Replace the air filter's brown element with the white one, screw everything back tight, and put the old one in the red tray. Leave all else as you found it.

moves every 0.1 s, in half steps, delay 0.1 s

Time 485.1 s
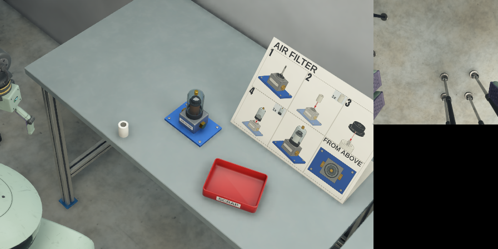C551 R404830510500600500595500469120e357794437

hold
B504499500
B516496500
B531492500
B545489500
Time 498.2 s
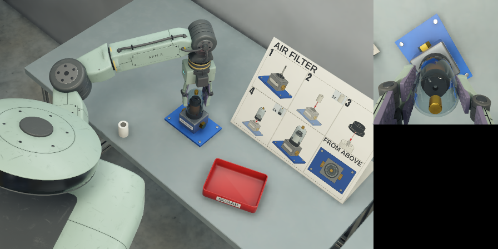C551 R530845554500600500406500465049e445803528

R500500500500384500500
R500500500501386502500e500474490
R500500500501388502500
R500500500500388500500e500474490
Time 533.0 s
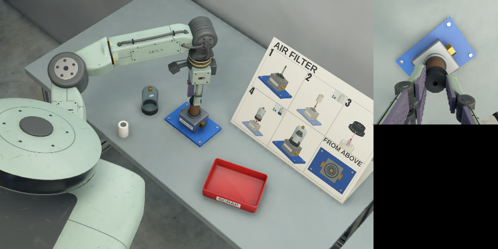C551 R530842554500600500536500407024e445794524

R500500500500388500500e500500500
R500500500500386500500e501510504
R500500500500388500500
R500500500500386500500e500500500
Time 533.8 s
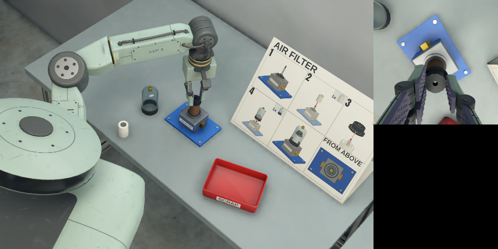C551 R530842554500600500594500534024e446793524

R500500500500396500500
R500500500500410500500
R500500500500444500500
hold
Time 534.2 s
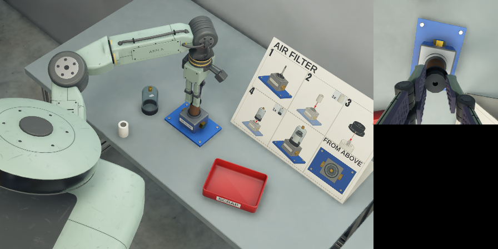C551 R530842554500600500547500588024e446792524

hold
hold
R500500500500500500510
hold
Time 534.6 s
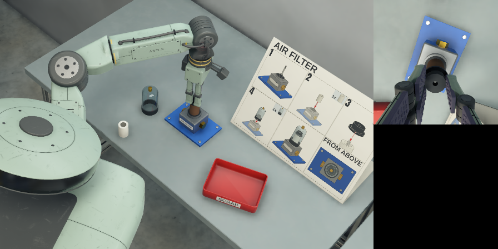C551 R530842554500600500539500592024e446792524

hold
hold
R500500500500522500500
R500500500500562500500e498512504
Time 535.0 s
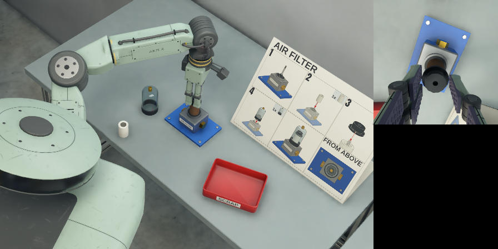C551 R530842554500600500539500592034e446792524

R500502500500592500500
R502500499500608500500e500524510
R502500499500614500500
R502500499500612500500e502524509
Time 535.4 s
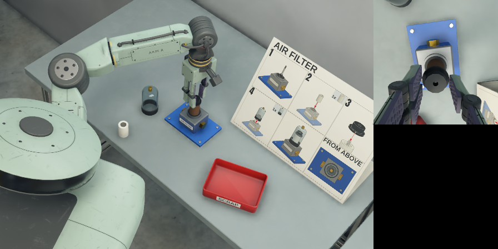C551 R530842554500600500584500555034e446796525

R500502500500614500500
R500500500500612500500e503520508
R499500498500612500500
R499500498500612500500e506520508
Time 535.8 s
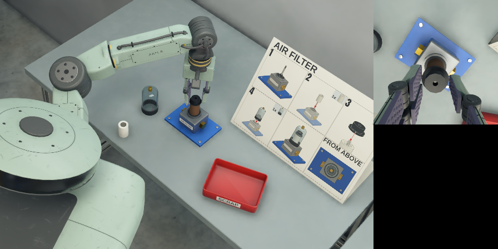C551 R530842554500600500597500476034e446801527

R500502500501612502500e504514505
R500500500500614500500e500490497
R499500498500614500500e502492499
R497498500500614500500
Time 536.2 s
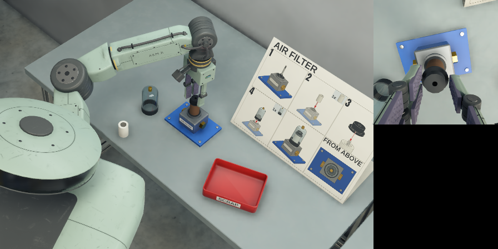C551 R530842554500600500549500413034e446803528

R500500500500614500500e501506502
R500502500500614500500e499486496
R498500501501612502500
R500498500500612500500e502508503
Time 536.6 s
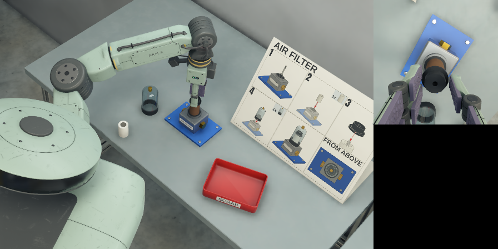C551 R530842554500600500468500405034e446803528

R500500500500612500500e499492498
R498500501500612500500e498492497
R498500501500610500500
R501502502500606500500e501504502
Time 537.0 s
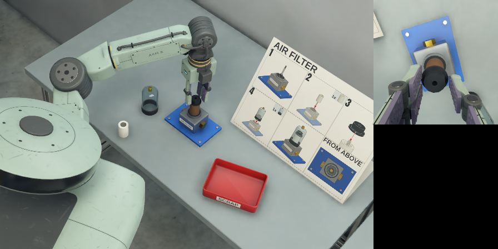C551 R530842554500600500409500459034e446803528

R501500502500582500500e496484495
R499498498500540500500
hold
hold
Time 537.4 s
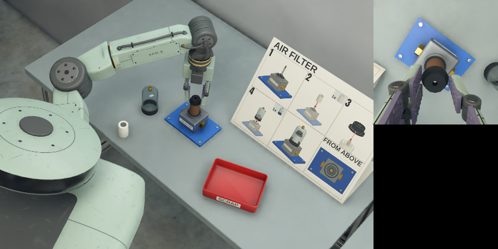C551 R530842554500600500401500514034e446802528

hold
R500500500500498500482
hold
R500500500500500500500
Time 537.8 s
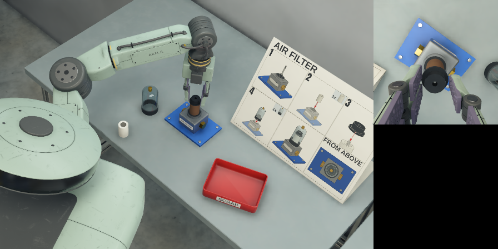C551 R530842554500600500401500514034e446802528

R500500500
hold
hold
hold
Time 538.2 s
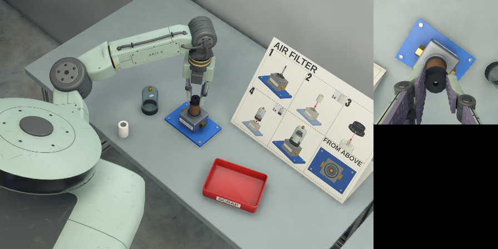C551 R530842554500600500401500514025e446802528

hold
R498500501500480500500e500490497
R498500501500446500500
R498498501501414502500e497480492
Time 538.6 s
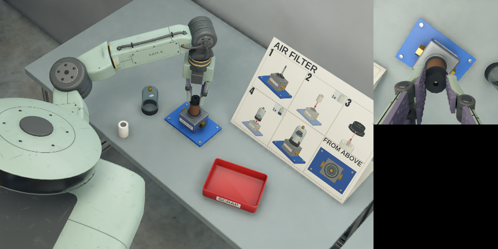C551 R530842554500600500400500509024e446802527

R497498500501396502500
R497498500500390500500e497472490
R497496500500386500500
R499496498500384500500e500468487
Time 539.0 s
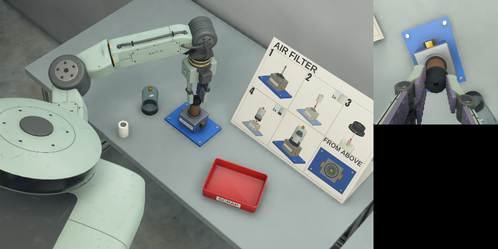C551 R530842554500600500417500444024e445798526

R499496498498386501500
R499494498498388501500e503494498
R499494498500388500500
R499494498500386500500e501502502
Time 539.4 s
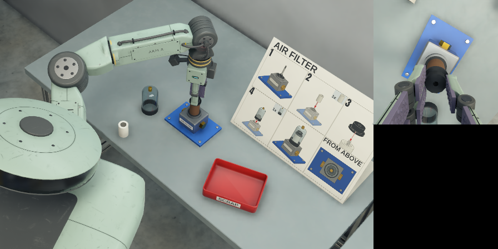C551 R530842554500600500494500400024e445794524

R499494498500384500500
R499494498498386501500e503498500
R499494498498388501500e504504502
R500494497500388500500
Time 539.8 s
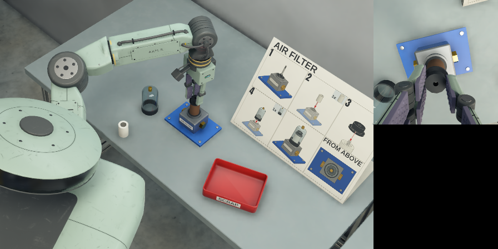C551 R530842554500600500563500422024e445794524

R502494499500388500500e503500500
R500494500500386500500
R500494500500388500500
R500494500500386500500e501502502
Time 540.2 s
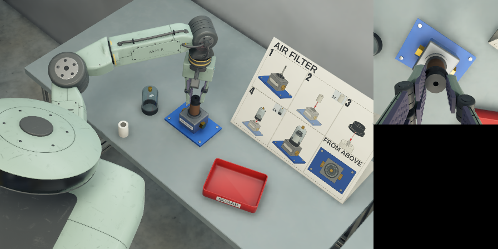C551 R530842554500600500600500492024e445794525

R500494500500388500500
R500494500500386500500e500500500
R500494500500388500500e500500500
R500494500500392500500
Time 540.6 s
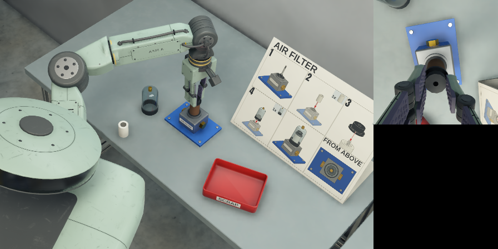C551 R530842554500600500566500575024e445794525

R500494500502400499500
R501494502502426499500
R500498500500464500500
hold
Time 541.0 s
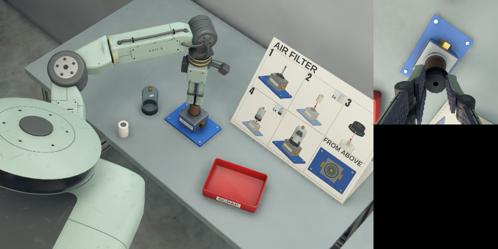C551 R530841554500600500510500599024e445792524

hold
hold
R500488500
R499478498
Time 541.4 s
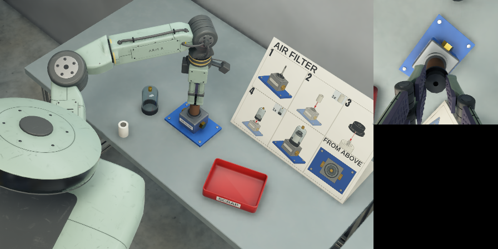C551 R530841554500600500509500600024e445792524

R492478486e491482489
R480488470
R462498448500506500500
R450506430500516500500
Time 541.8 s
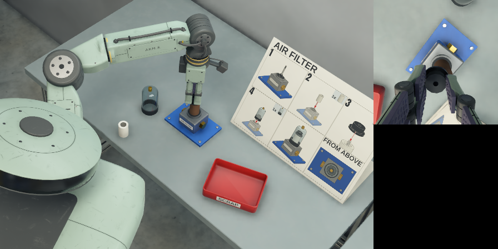C551 R527838550500600501510499600024e443789522

R447524425498528501500
R451542427498538501500e436518489
R459566441497546502500e448532498
R469584453497550502500e461548508
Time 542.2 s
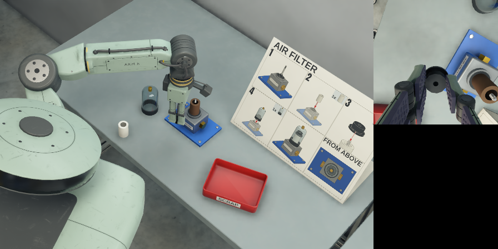C551 R516844534500600501531499595024e429790519

R480592470497552500500e473558514
R488588481499552498500e480556513
R494570492500548500500
R498552497500542500500
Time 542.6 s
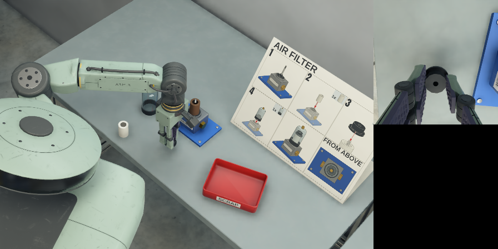C551 R512864529500600500567500574024e422803521

R500534497500530500500
R500520500500520500500
R500510500500512500500
hold
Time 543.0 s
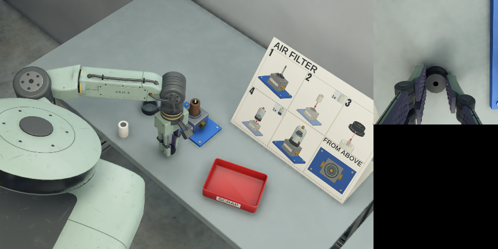C551 R512869528500600500579500562024e422807523

hold
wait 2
R500500500500500500521
hold
hold
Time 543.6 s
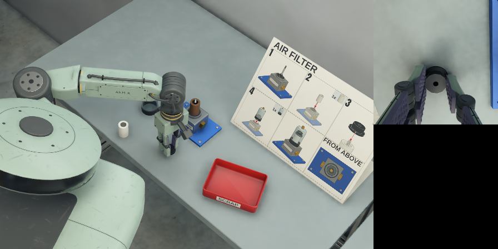C551 R512869528500600500579500561026e422808523

hold
hold
hold
R500490500
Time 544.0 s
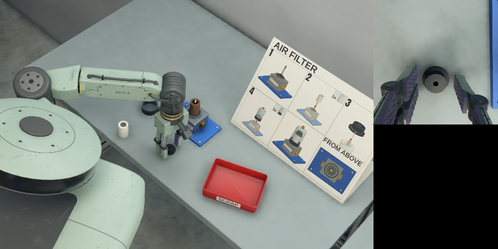C551 R512869528500600500579500561045e422808523

R500472500500504500500
R504446505500508500500
R506422511500512500500e512462493
R514408522500514500500
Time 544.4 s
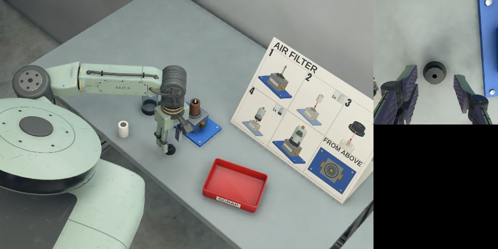C551 R513859529500600500582500557045e423803522

R523406533500516500500
R535418549500518500500
R545436564500518500500
R551456572500518500500
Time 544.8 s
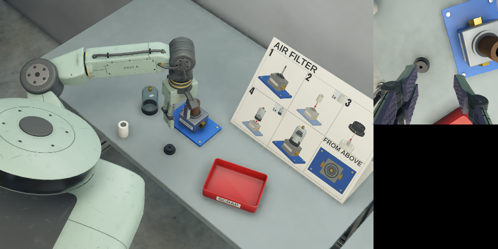C551 R518843537501600500588500548045e429798522

R554474577501518502500e575494515
R547496567501520502500e565500513
R534514547503518500500
R519532528502516499500
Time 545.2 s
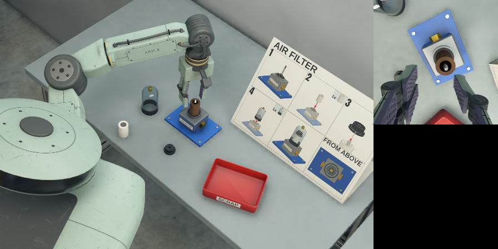C551 R528838551500600499594501535045e443798526

R507548512502516499500
R502554503502514499500
R500544500503510500500
R500526500
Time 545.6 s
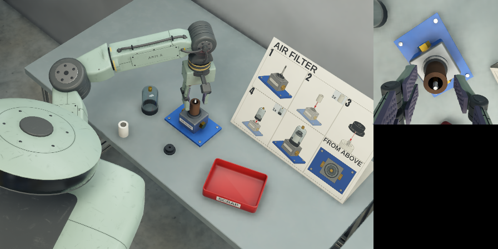C551 R530849554500600500597500524045e445804528

R500510500500502500500
hold
hold
hold
R500500500500500500476
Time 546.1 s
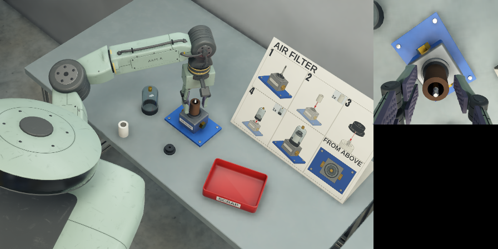C551 R530850554500600500597500524045e445805528

hold
hold
hold
hold
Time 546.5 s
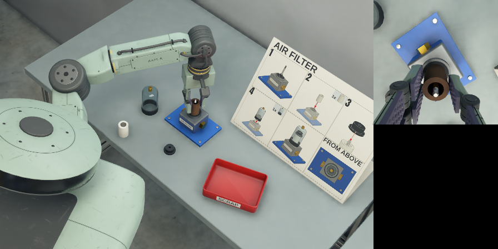C551 R530850554500600500597500524029e445805528

hold
hold
R500500500500500500493
R500490500500502500504
R500474500500506500500e502482496
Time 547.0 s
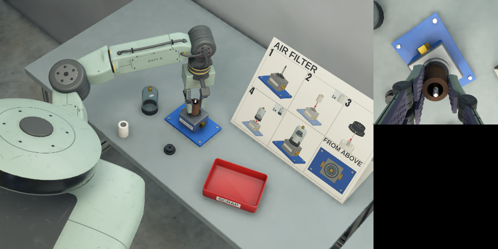C551 R530849554500600500597500523027e445805528

R500452500500510500500e507470492
R500432500500514500500
R504432492500518500500
R511442481500522500500
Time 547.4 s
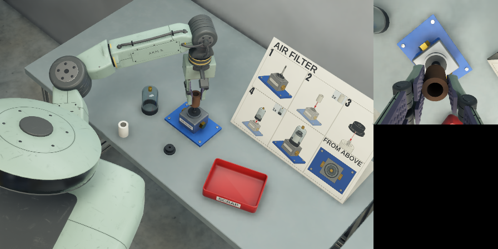C551 R530837553500600500599500513027e447799527

R519464460500524500500
R533480431500526500500
R544494410500526500500e526488498
R548502405498524501500e533488497
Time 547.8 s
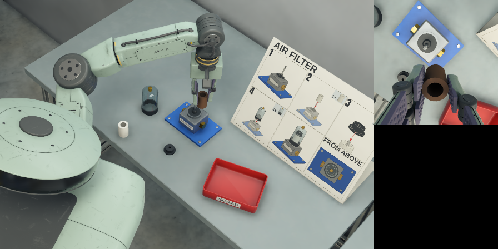C551 R537832540500600501600500495027e451796526

R549506404498524501500
R550510401500526500500
R548514402499526498500
R548520402497526500500e550502499
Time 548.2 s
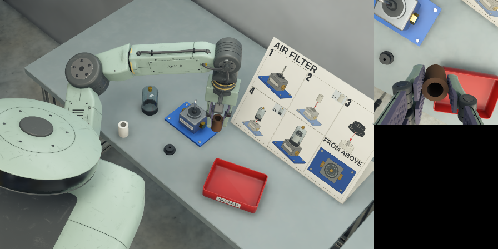C551 R546833522500600501598500479027e457795526

R547528408497524500500e552502498
R546538409500526500500
R538550422500524500500
R527560441499522498500
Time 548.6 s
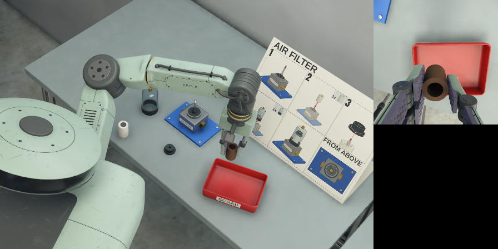C551 R556842501499600501591501459027e471797525

R517558464499518498500
R509546483499512498500
R504528495499506498500
hold
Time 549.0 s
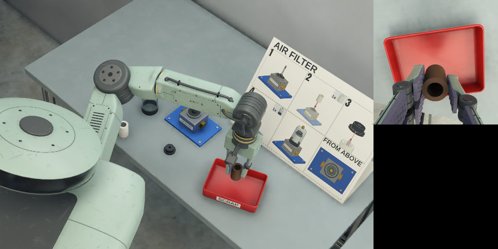C551 R559851496500600500587500451027e474802526

R500502500500502500500
hold
hold
R500520500e500502500
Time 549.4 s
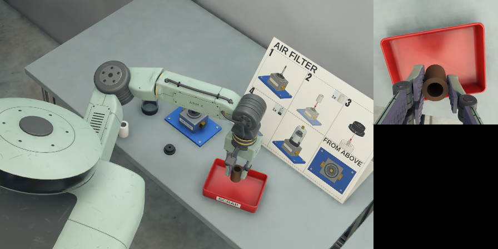C551 R559852496500600500587500450027e474803527

R500542500e498512504
R500554500
R498550501
R500538500
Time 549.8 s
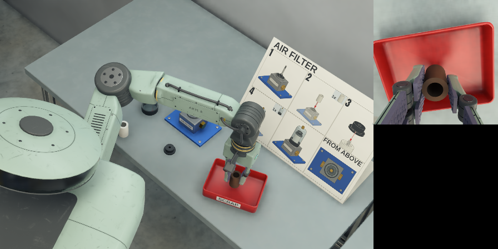C551 R559861496500600500587500450027e474807528

R500524500
R500510500
hold
hold
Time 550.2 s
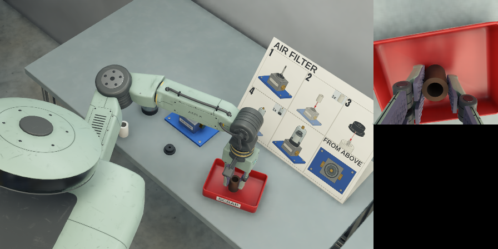C551 R559864496500600500587500450027e474809528

R500502500500500500523
hold
hold
hold
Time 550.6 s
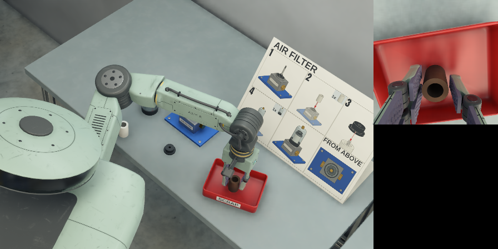C551 R559865496500600500587500450039e474809528

hold
hold
R500490500500498500500
R500472500500494500500
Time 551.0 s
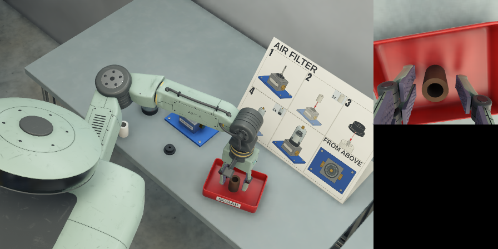C551 R559865496500600500587500450051e474809528

R495454504500488500500
R483446511500484500500e482466493
R462450522500480500500e455466497
R436460535500478500500
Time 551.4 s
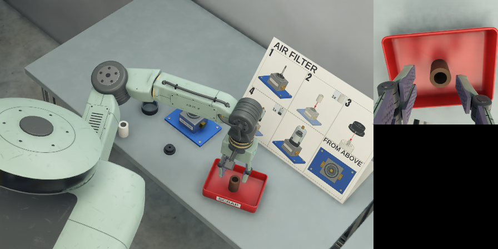C551 R556855497500600500591500459050e472804528

R417472547498474501500
R409482553498474501500
R409488553500474500500e398498496
R406492552501474502500e397496488
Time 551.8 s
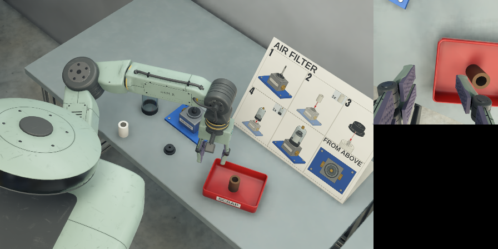C551 R539850507501600500597499476050e454802528

R406496552500474503500e401500483
R408498554498474501500e403508479
R406500555498474501500e405510475
R406500552501474502500
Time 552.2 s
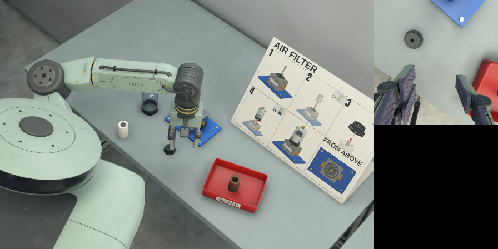C551 R519849518501600500600499495050e433802525

R406500552501474502500
R408500554501474502500
R408500554498474501500e425510459
R408500554498474501500e430504456
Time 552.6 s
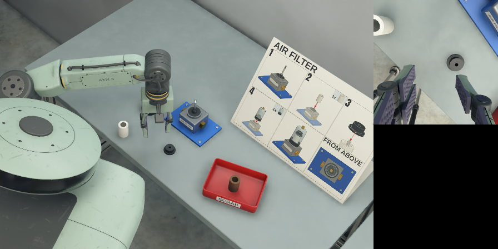C551 R500849530501600500599499514050e414806518

R412500550501476502500e438492452
R420500544501478502500e445476449
R437500536501482502500e461478459
R455500527501486502500
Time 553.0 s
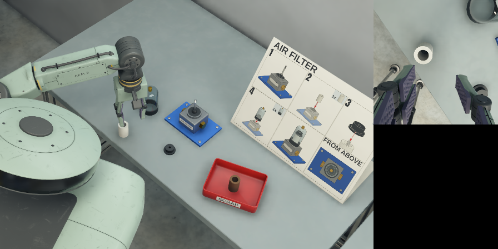C551 R482849539501600500595499531050e400804508

R474500515501492502500
R489500506
hold
hold
